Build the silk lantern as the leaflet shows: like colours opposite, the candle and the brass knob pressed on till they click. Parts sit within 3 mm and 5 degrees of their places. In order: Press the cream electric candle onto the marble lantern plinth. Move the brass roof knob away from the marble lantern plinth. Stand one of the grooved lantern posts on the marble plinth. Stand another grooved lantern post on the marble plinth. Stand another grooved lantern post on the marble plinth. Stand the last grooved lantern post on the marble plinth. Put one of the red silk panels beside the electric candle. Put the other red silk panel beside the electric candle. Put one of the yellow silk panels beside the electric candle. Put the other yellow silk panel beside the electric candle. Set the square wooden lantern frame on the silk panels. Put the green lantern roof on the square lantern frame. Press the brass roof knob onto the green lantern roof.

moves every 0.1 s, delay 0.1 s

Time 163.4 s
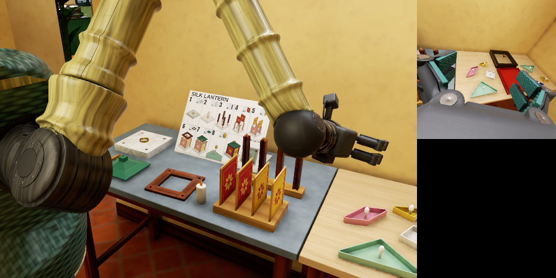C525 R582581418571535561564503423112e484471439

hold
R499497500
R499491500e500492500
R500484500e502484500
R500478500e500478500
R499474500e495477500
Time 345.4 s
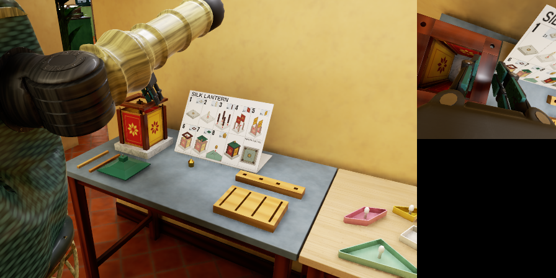C525 R442619618524588542587500451035e499520509

hold
hold
hold
R500499499
hold
R500499499
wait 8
R499500500
R499502500
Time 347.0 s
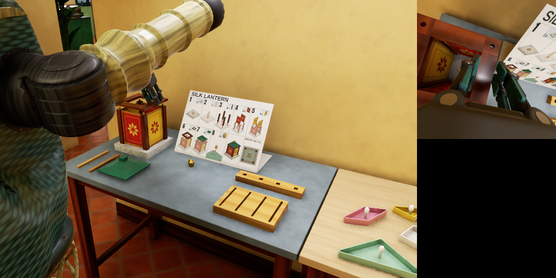C525 R442620617524588542587500451035e499520509

R499503500500501501500
R499503499
R499503499
R499503500
R499503500
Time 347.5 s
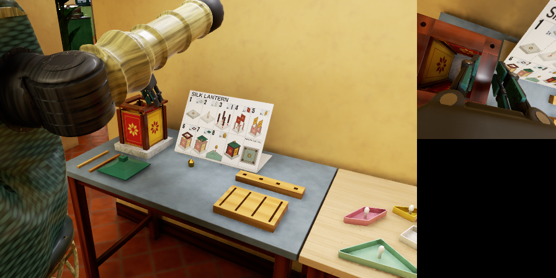C525 R441621617524588541587500450035e498521510

R499504500
R499504500
R499504500
R500504499
R500504499
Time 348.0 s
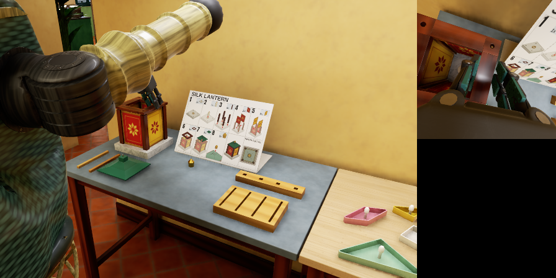C525 R441624618524588541587500450035e498523510

R500504500
R499504500
R499499500
hold
hold
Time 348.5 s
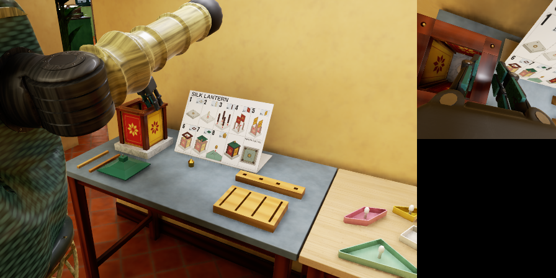C525 R441626617524588541587500450035e498524511

R500499499
hold
hold
hold
R500500500500500500522
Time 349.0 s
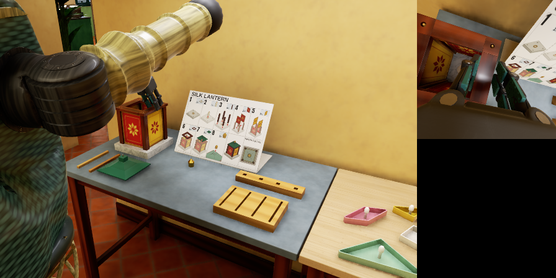C525 R441626618524588541587500450035e498524511

hold
hold
hold
R499499500
R499492500
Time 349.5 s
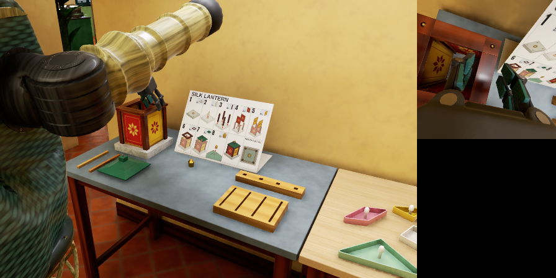C525 R441626618524588541587500450057e498524511

R499483499
R495479491
R489480481501500499500
R483489470502500498500
R477498461502500498503
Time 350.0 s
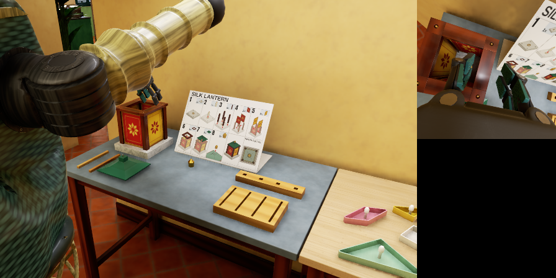C525 R439618614524588542587500450057e499518509

R474507456502500499500
R475512455502500499500
R477521458501500499500
R479529463501501499500
R481537468501501499500
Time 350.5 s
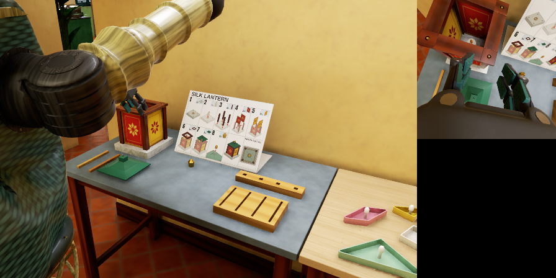C525 R425624589526585546587500451060e498513508

R482541471501500499500
R485542473501500499500
R486540475501500499500
R487535478501500499500
R489529483501500499500
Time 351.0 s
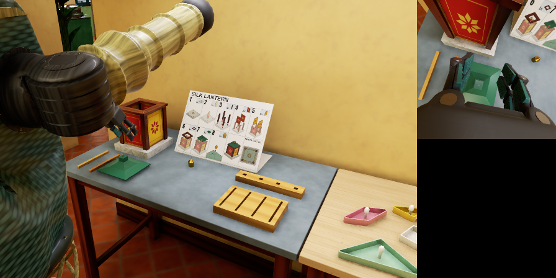C525 R417643575528583548587500450060e491524514

R493522488
R495515491
R497508495
R499503498
hold
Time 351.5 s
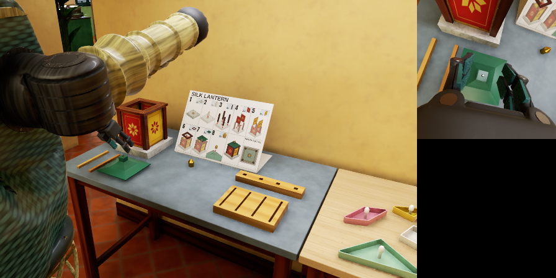C525 R413654569529582549587500450060e487532517

hold
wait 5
R500510501500499500494
R500519501500499500481
R500520501
R500516500501500500490
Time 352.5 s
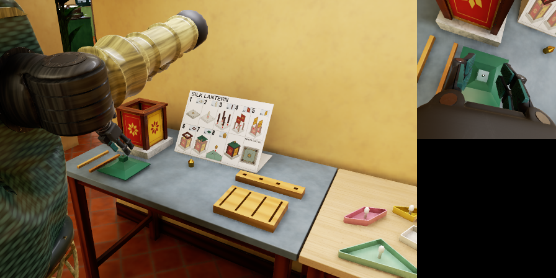C525 R413659569528582549587500451046e487535517

R500510499
R500505499500500500500
R500502500
hold
hold
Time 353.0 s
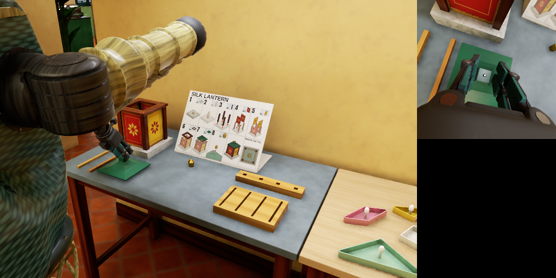C525 R413664569528582549587500451037e486539518

R500499500500500500497
hold
R500500500500500500464
hold
hold
